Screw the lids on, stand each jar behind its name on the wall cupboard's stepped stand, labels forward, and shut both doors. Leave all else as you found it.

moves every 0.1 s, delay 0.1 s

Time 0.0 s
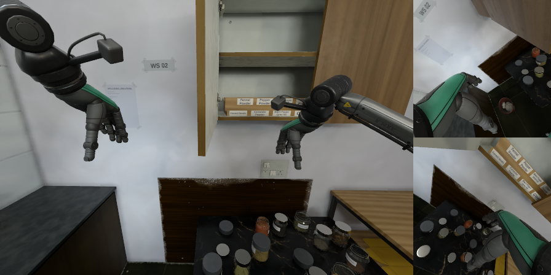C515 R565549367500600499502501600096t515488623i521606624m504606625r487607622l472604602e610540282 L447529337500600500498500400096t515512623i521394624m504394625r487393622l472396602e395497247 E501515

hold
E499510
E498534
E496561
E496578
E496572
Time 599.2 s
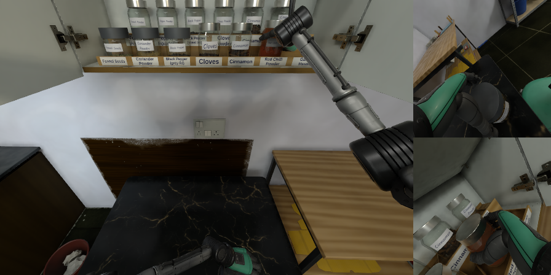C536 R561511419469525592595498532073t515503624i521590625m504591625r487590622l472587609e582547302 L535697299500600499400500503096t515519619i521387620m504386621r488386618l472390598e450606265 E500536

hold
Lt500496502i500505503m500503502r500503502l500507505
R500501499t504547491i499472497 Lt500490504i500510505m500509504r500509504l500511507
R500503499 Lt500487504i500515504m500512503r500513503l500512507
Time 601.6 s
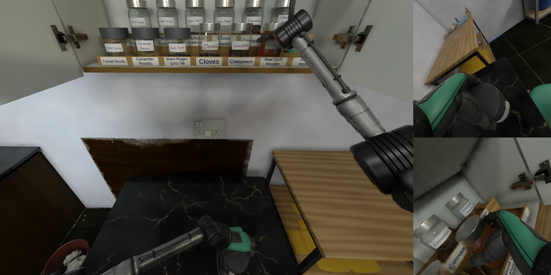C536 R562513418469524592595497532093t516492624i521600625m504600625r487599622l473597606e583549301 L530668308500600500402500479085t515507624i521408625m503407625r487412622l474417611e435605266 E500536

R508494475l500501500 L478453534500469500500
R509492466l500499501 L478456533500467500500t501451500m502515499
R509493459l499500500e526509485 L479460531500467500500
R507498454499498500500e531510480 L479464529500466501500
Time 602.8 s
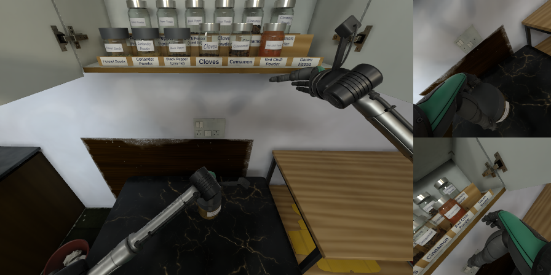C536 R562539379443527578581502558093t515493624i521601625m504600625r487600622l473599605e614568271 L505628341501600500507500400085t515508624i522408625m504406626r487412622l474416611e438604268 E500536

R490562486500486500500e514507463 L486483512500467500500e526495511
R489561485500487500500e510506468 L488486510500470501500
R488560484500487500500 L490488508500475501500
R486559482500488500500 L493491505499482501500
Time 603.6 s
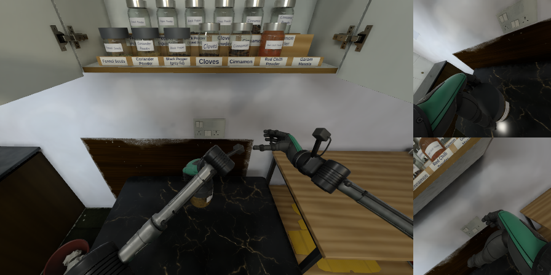C536 R550588363420525554556501583093t515493624i521601625m504600625r487600622l473599605e619578245 L498620347501600500562500421085t515508624i522408625m504406626r487412622l474416611e452600274 E500536

R472550471500493500500e484525479
R469547471500494499500e479527479
R466545471500494499500e474529478
R462542472500495500500e469530478 L500499500
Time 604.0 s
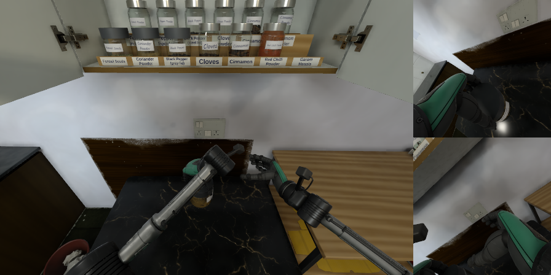C536 R538608351415526546547500588093t515493624i521601625m504600625r487600622l473599605e612589236 L498620347501600500562500421085t515508624i522408625m504406626r487412622l474416611e452600275 E500536

R460540474500497500500e466529479
R462534477500498500500
R467528481500498500500 Lt501453501r501505500l499497499
R476519487
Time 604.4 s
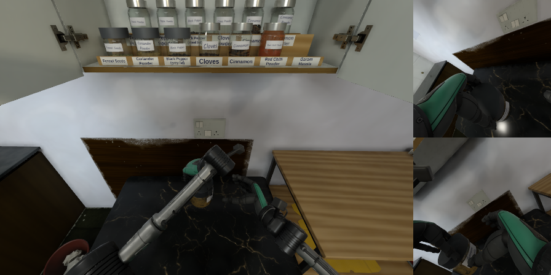C536 R522623341413525542543500590093t515493624i521601625m504600625r487600622l473599605e598600228 L498620347501600500562500421085t515508624i522408625m504406626r487412622l474416611e452600275 E500536

R484513492500499499500
R492505496
hold
hold
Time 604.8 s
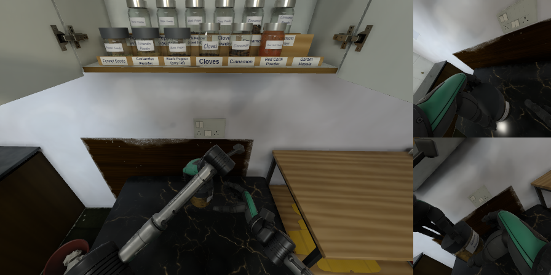C536 R516628338412526541542500591093t515493624i521601625m504600625r487600622l473599605e591604224 L498620347501600500562500421086t515508624i522408625m504407626r488412622l474416611e452600275 E500536

R501500500
hold
R499500500t500498500i500502500m500503500r501504500l499503498
R495500502t500492498i500508498m500508499r501509499l500504498
R490500504t500487494i500512494m500513495r500514495l500509494 Lt501454501m500515499
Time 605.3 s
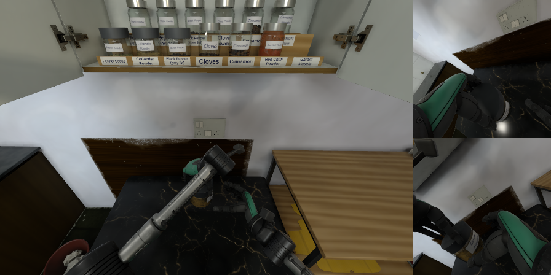C536 R516628338412526541542500591096t515491624i521603625m504602625r488603622l472599605e591604224 L498620347501600500562500421086t515508624i522408625m504407626r488412622l474416611e452600275 E500536

R483501508
R476501510
R474501511t501498499r500501499l499505497
R475501511i500501500
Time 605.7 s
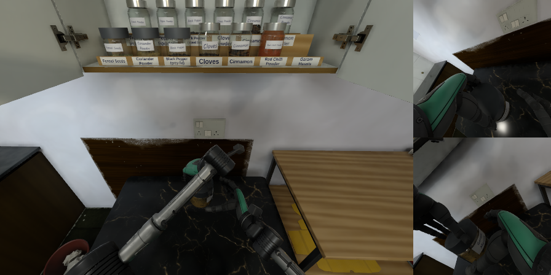C536 R508629341412526541542500591096t515479618i521613619m504614621r487615617l473605602e586607228 L498620347501600500562500421086t515508624i522408625m504407626r488412622l474416611e452600275 E500536

R478500510
R481499509l499504497
R486500506t499500499
R491500504t499500500
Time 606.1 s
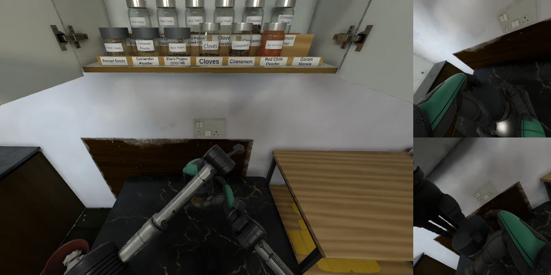C536 R500629346412526541542500591096t516480619i521614620m504614620r487615617l472610598e578610233 L498620347501600500562500421086t515508624i522408625m504407626r488412622l473416611e452600275 E500536

Rt499500500
R498499500
Rl500501499
hold
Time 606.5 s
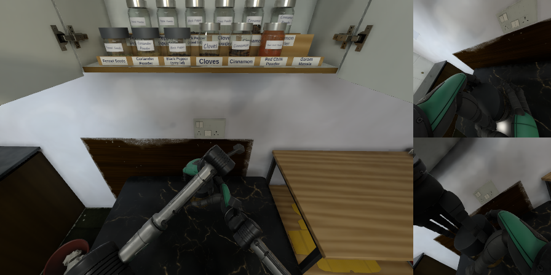C536 R498629346412526541542500591096t515480619i521614620m504614620r487615617l472611598e576611234 L498620347501600500562500421086t515508624i522408625m504407626r488412622l473416611e452600275 E500536

Rt500504502i500497502m500498502r500498502l500492505
Rt500509505i500491505m500492505r500492505l500489507
Rt500512505i500488505m500488504r500488504l500489506
Rt500511503i500486503m500488502r500487502l500490504
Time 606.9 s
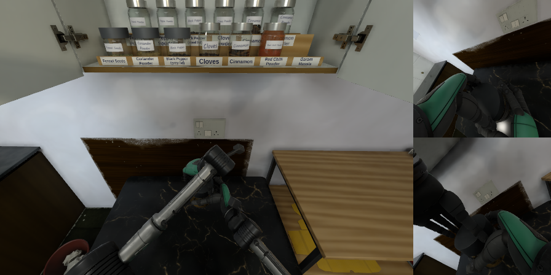C536 R498629346412526541542500591096t515485622i521608623m504609624r487609620l472600605e576611234 L498620347501600500562500421086t515508624i522408625m504407626r488412622l473416611e452600275 E500536

Rt500510502i500490502m500489501r500489500l500497501
Rt500497499i500494500m500488500r500488500l500499501 Lt502455502i498532497m501515499
Rt500502500i500494501m500498500r500495500l500501500
Rt500523503i499486502m501497501r500497501
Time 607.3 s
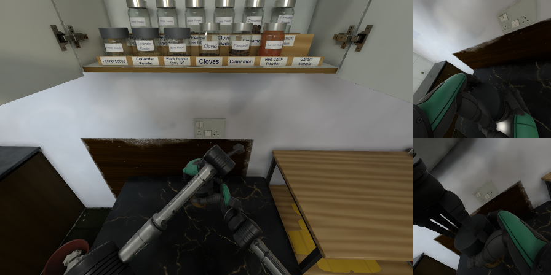C536 R498629346412526541542500591091t516491623i521597625m504597625r487595621l472595607e576611234 L498620347501600500562500421086t515509624i521408625m504407626r488412622l473416611e452600275 E500536

Rt501544500i499480501m501494500r500498501
Rt501546499i499477501m501490500r500494500
Rt502548499i499470498m500483498r501494500l500499500
Rt502549500l500495502
Rt502550499r501493501
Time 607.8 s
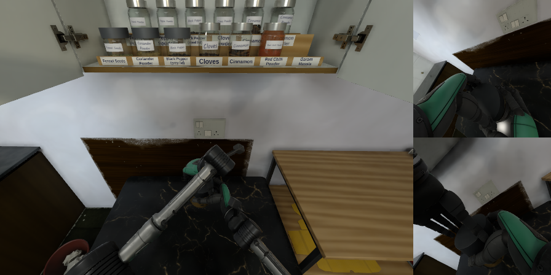C536 R498629346412526541542500591087t515494624i521595626m504596625r487595621l473594607e576611234 L498620347501600500562500421086t515509624i521408625m504407626r488412622l473415610e452600275 E500536

Ri499473498m501485499
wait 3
R500500501
hold
hold
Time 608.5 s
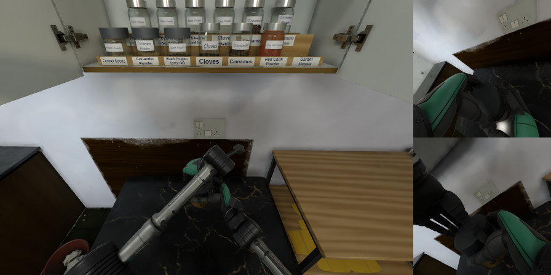C536 R498629346412526540542500591087t515493625i522594625m504595625r487594622l473589609e576611235 L498620347500600500561500421086t515509624i521408625m504407626r488412622l473415610e452600275 E500536

Rt502550499r500495500 Lt502457502i498530497m501514499r500504500l499497499
L500499499t501480504i499515500m501507500r500502500l500499500
Lt500501500i500499500m500500501r501500500l501500500
Lm500499500r500499500l500499500
L500498499t500501500i500499500m500499500r500498500l500498499
Lt500502499i500499500m500498499r500498500l499497499
Lt500504499i500498501m500497500r500497500l499496499
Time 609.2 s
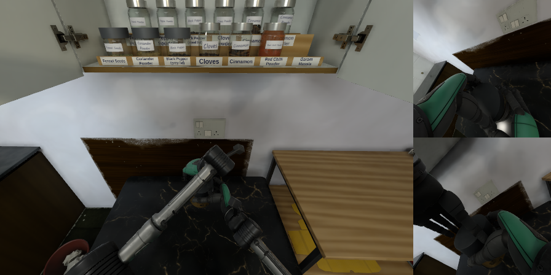C536 R498629346412526541542500591087t515493625i522594625m504596625r487594622l473589609e576611234 L498620347500600500561500421090t515510624i522405625m504405626r488410622l474415610e452600275 E500536

Lt500510495i499487498m500487499r500489500l499489496
Lt500513493i499487497r500483499l499482492
Lt500514492i500492497l500487494
Lt501513493i500498499m500498499l499491495
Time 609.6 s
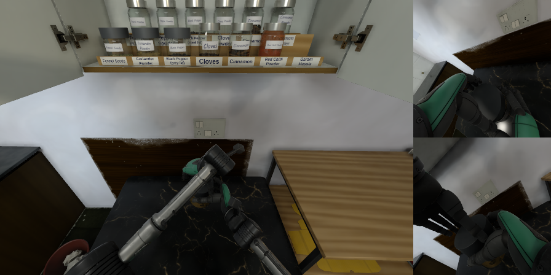C536 R498629346413526541542500591087t515493625i522594625m503596625r487594622l473589609e576611234 L498619347500600501562500421096t515513622i521394624m504393625r488398622l473406607e452600275 E500536

L501500499t498512494
Rt502549499r502494500 Lt500511494
Lt500510495l499496498
Ri498472498 Lt500507496
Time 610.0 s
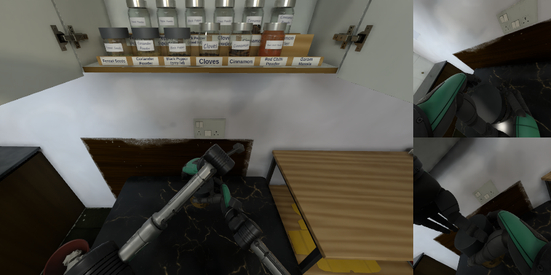C536 R498629346412526541542500591087t515493625i522594625m503596625r487594622l473589609e575611234 L498619348501600500562500421096t514523617i521392623m504392624r488392621l473401605e452600275 E500536

L501498499502500502500l499496498
L501494498505500504500t501506497l499496497
L500486498509501505500t501504497
L497476499513501505500t499503498
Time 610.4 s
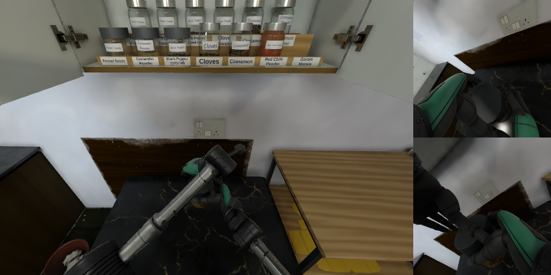C536 R498629346412526541542500591087t515493625i521594625m503596625r488594621l473589609e575611234 L498618347498600503562504421096t514528614i521392623m504391624r488392621l472396603e452600275 E500536

R503495500499501500500 L491464500516503502500t501496503l499496498
R507490502499503500500 L485455501517506496500t501490507
R513480505500505499500e510497502 L477452503516509489500t500488508e464501495
R520469507500507499500 L469452505515511482500t501489507l500499499
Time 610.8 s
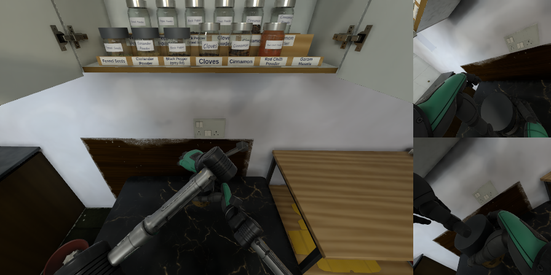C536 R499627347413526542544501590087t515493625i521594625m503596625r488594621l473589609e576611234 L495605348498597524558521421096t515526615i521392623m504391624r488392621l472395602e445600275 E500536

R528459510500509499500 L463456506515513477500
R533454512499510499500 L459462506516514474500t500496502
R535450512500511499500 L457469504517513473500l499497498
R537448512500512500500e513494510 L456474502518512473500
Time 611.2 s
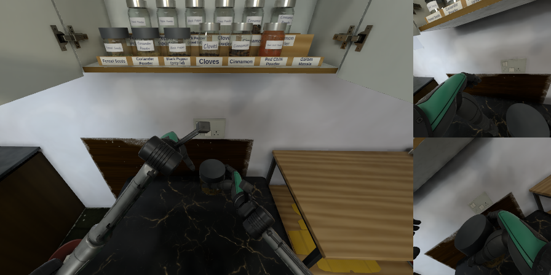C536 R510613351419528552554500584087t515493625i521594625m503596625r488594621l473589609e583609236 L482586351532585541550522416096t516515622i521392623m504391624r488392621l473397603e427603266 E500536

R537448512500513500500e511495512 L456478500519511473500
R537448512500513500500e508495515 L457481499520509472500
R537449511501513500500e504496517 L457484497520506472500
R537448511501513500500e503496520 L457486494521504472500
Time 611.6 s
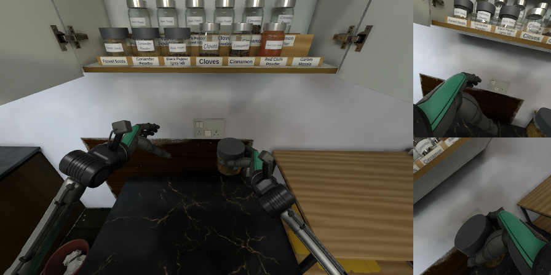C536 R526592357430529565568500573087t515493625i521594625m503596625r488594621l473589609e587606241 L466575352567553551545526415096t515514622i521392623m504391624r488392621l472396602e411603243 E500536

R537448510500514500500e501496524 L458488491522501472500
R537448509500514500500e499494528 L458490489521498472500
R537448509500514500500e498493530 L459491487521496471500
R538448508501514500500e497490534 L460492485521495471500
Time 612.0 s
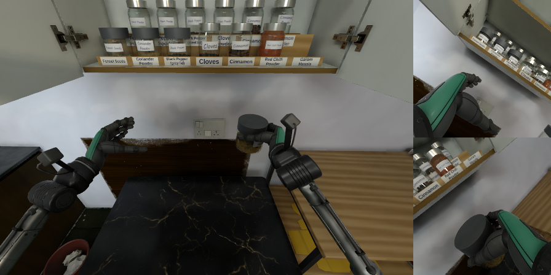C536 R542571361444529577581500559087t515493625i521594625m503596625r488594621l473589609e588604250 L449568349581507559554531422096t515514622i521392623m504391624r488392621l472396602e403598224 E500536

R537448508501515500500e497487536 L460493483521495472500
R537449507500515500500e497483539 L461495481521495472500
R537448507500515500500e497479541 L460495480521494472500e515511495
R538449507500515500500e498475540 L460495479520494471500
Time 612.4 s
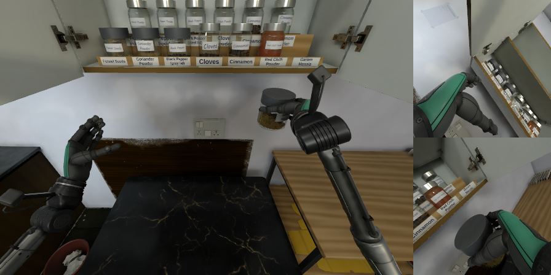C536 R558550365461529587591500541087t515493625i521594625m503596625r488594621l473589609e587599265 L432562342570459559571528435096t515514622i521392623m504391624r488392621l472396602e399593218 E500536

R538449507500516500500e499471540 L458494479520494472500
R537448507500516500500e500466538 L455494480520493472500
R536449510501515500500e501463535 L455495482519493475500
R534449514501515500500e500460533 L458495486516495478500
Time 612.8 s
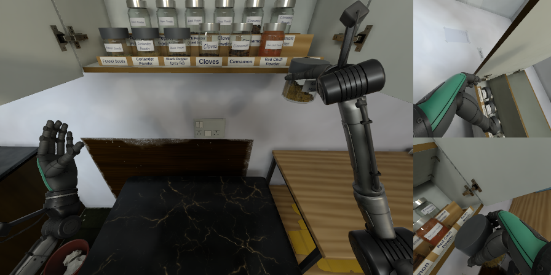C536 R574529369481529594598500520087t515493625i521594625m503596625r488594621l473589609e587587281 L413557333541421547585513449096t515514622i521392623m504391624r488392621l472396602e408600218 E500536

R531454519500514500500e498460529 L466497490512496483500
R525460525500511500500e496461525 L476497494508497488500
R518470530501507500500 L486498497504499494500
R512481531501505500500 L494500499502500497500
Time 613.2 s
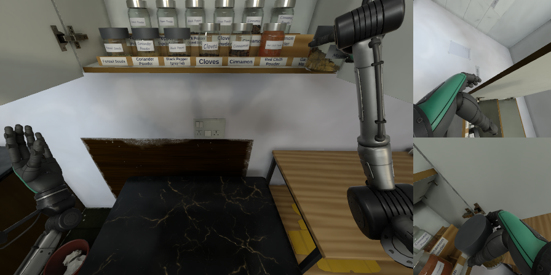C536 R588511377499530596600500501087t515493625i521594625m503595625r488594621l473589609e586570293 L397555327517407533590501456096t515514622i521392623m504391624r488392621l472396602e414604221 E500536

R505489526
R501494518t501548500i499471499m502485500r500494500
R500498510
hold
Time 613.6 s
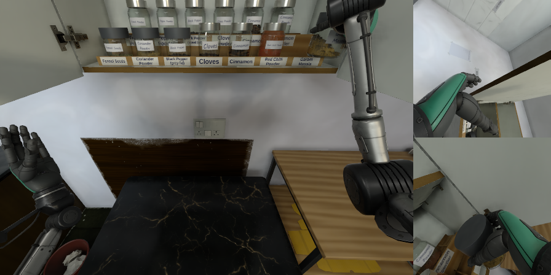C536 R592505388503529596600500497087t515493625i521594625m503595625r487594621l473589609e583562298 L395555327514406531590499456096t515514622i521392623m504391624r488392621l472396602e414604221 E500536

hold
hold
hold
R497499505
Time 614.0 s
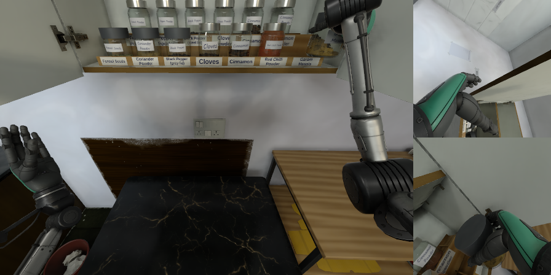C536 R592505389503529596600500497087t515493625i521594625m503596625r487594621l473589609e583562298 L396555327514406531590499456096t515514622i521392623m504391624r488392621l472396602e414604222 E500536

R495500512
R493500521499500500500
R494499529
R495499535
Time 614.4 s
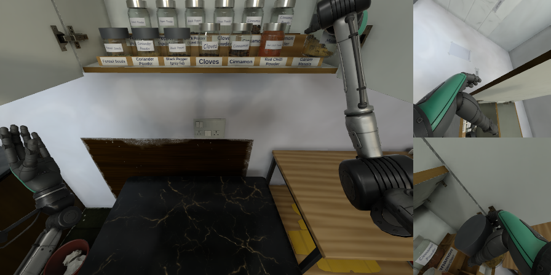C536 R590506394503529596600500497087t515493625i521594625m503596625r487594621l473589609e580560300 L396555327514406531590499456096t515514622i521392623m504391624r488392621l472396602e414604222 E500536

R498499537500500500500
R500499537
R501500535
R501503529
